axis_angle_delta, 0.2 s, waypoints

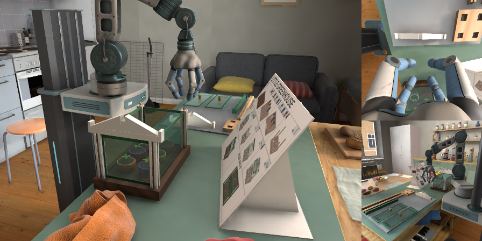R 425 -29 960, 2 -1 -100, 70 -71 2, 47, tips 0 -33 157, 33 0 158, 0 33 158, -33 0 157. Base. Camera 795 -989 1234, -35 87 -35, 93 38 1

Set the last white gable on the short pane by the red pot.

position: 0.0 4.9 -2.2; rotation: 0.37 0.60 -0.71 0.7; gripper: 4.7; thumb: 0.0 0.0 0.0; index: 0.0 0.0 0.0; middle: 0.0 0.0 0.0; ring: -0.1 0.0 0.0
base: 0.0 0.0 0.0
